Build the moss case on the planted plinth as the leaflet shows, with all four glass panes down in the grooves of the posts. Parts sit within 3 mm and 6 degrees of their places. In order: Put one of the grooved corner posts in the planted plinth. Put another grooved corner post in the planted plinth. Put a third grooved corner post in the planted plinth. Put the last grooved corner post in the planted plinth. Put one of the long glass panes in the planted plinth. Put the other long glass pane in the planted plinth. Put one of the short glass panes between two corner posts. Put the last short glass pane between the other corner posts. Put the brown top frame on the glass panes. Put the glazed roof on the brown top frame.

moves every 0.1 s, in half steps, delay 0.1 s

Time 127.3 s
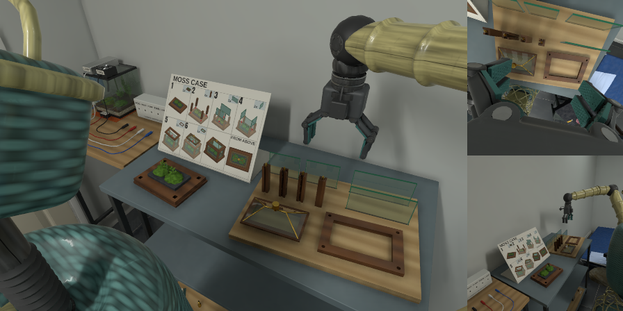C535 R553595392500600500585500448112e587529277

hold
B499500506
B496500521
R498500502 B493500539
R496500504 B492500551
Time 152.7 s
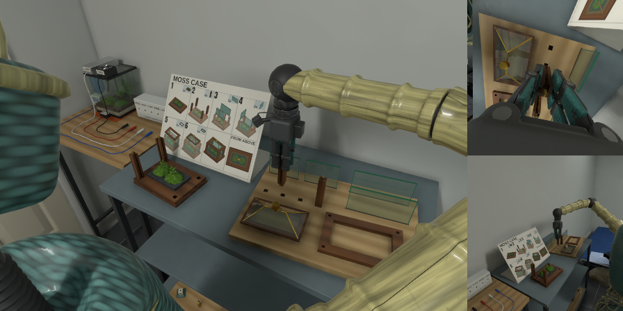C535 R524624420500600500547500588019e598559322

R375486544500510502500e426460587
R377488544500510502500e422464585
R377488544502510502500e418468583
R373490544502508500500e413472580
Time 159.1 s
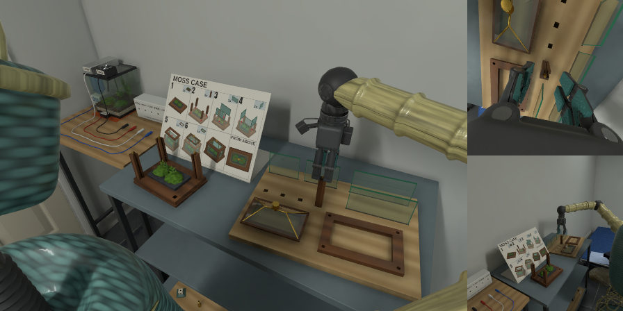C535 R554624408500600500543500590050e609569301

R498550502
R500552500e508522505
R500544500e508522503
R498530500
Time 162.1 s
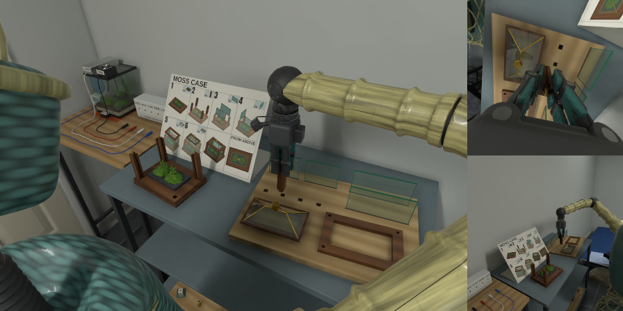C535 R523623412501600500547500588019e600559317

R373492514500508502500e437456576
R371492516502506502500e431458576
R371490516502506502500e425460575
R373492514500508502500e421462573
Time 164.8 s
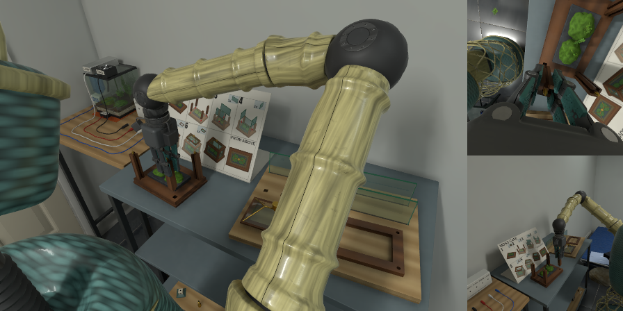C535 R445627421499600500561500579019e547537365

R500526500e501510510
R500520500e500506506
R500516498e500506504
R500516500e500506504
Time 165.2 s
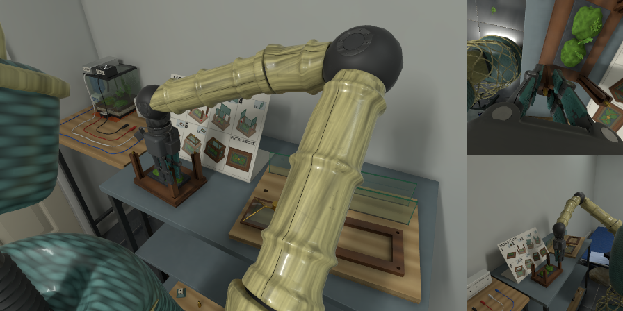C535 R445634422499600500561500579019e547540368

R500514500e498504504
R498508500e500504504
hold
R500502500
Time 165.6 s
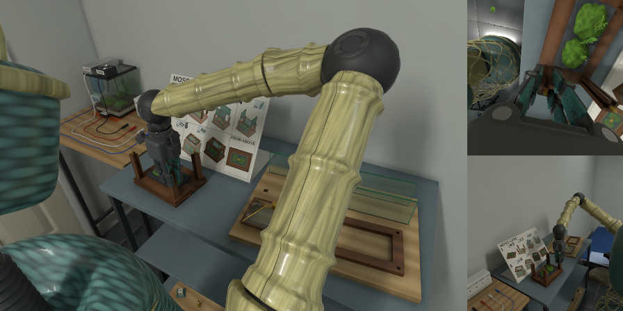C535 R445637421500600501561500579019e546541368

hold
R500502500500500500521
hold
hold
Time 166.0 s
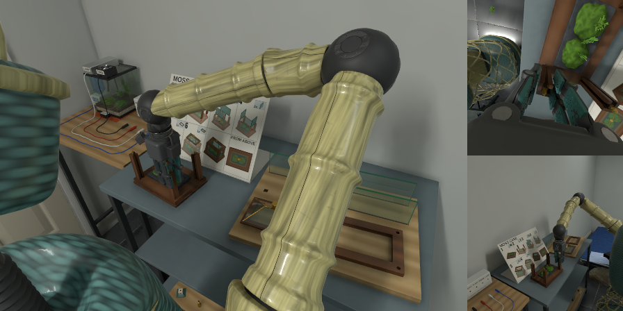C535 R445637421500600501561500579035e547541368

hold
R500494500
R500470500
R504442500
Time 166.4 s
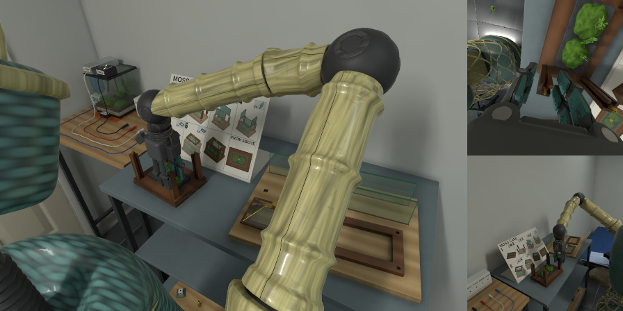C535 R445636421500600500561500579040e547541368

R526424494e528480464
R555424490500498500500e553488451
R591450484500496500500e576500441
R613478481500494500500e591512434
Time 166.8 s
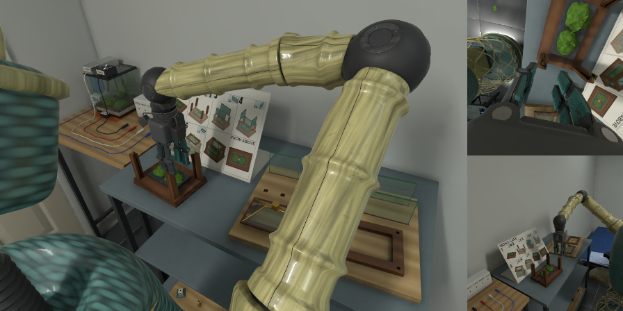C535 R454621420499600501560500580040e552537361

R622496480498494500500e595522432
R626502478498494498504e593530430
R624504478e591534426
R626506476500496498500e587536422
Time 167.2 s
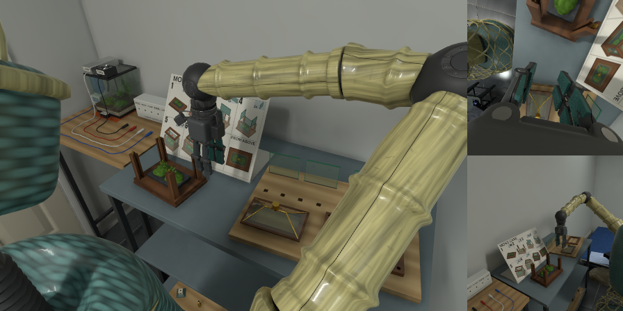C535 R480620415499600501557500582044e573541345

R626506476498494500500e581538419
R626506478498494498500e575540419
R626506480500494498500e570544418
R624506478e564546418
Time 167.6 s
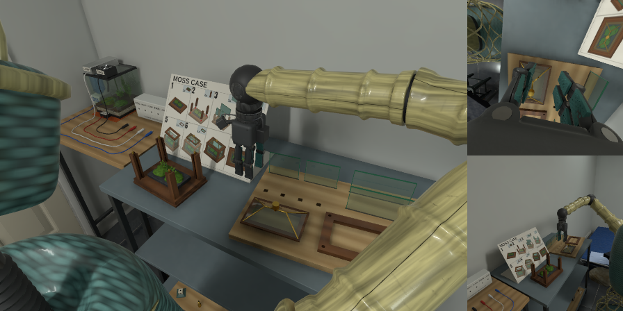C535 R507621410499600501554500584044e591550328

R626504478498496498500e558546418
R626504478498494498500e551548419
R624504480500494498500e545548421
R624506478500494498500e539548424
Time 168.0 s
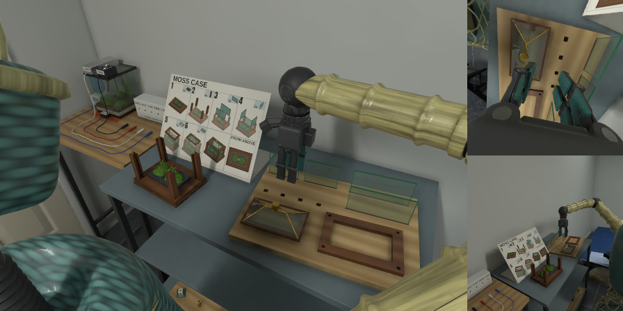C535 R534622405499600501550500586044e604560309

R626506478e533546428
R626504480498496498500e531548432
R624504480498494498500e526548438
R624508480500494498500e522548439
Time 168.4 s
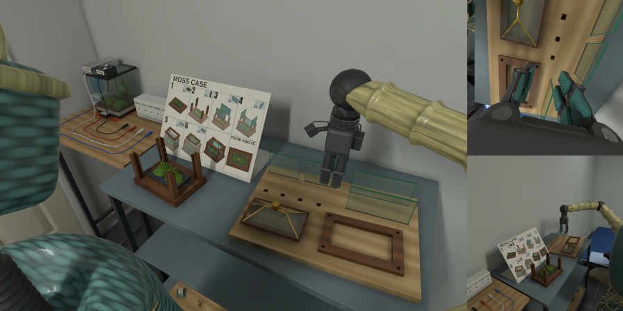C535 R561623400498600500547500588044e611571293

R620510480500494496500e518542445
R610512479e513538453
R585518486498496498500
R557522492
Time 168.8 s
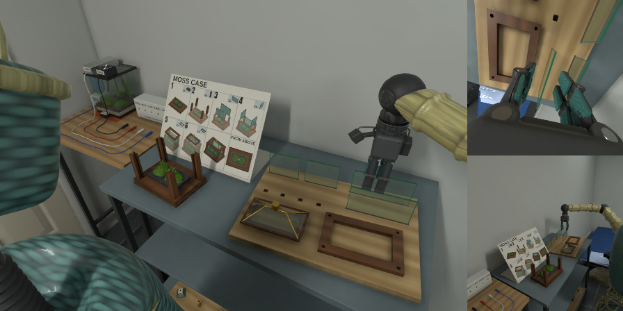C535 R586625395499600500544500590044e615581280

R526514498
R506504498
hold
hold
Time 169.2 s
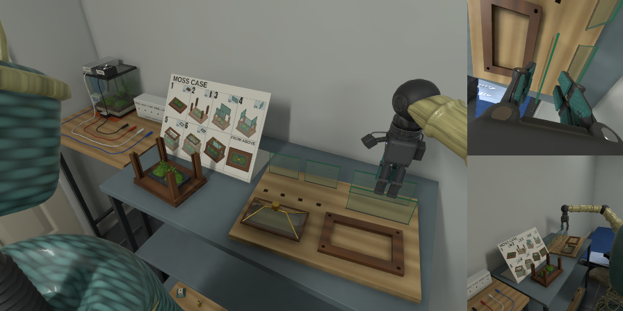C535 R591628394499600500543501590044e616584278

hold
hold
R496500504
hold
hold
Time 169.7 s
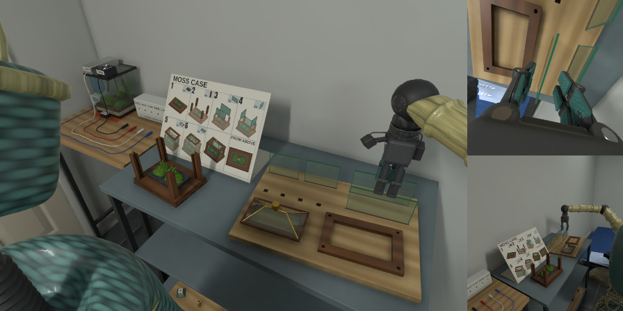C535 R591628394500600500543500590044e616583278

R498498500
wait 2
R498524500500500500474
R500550498
R500558498
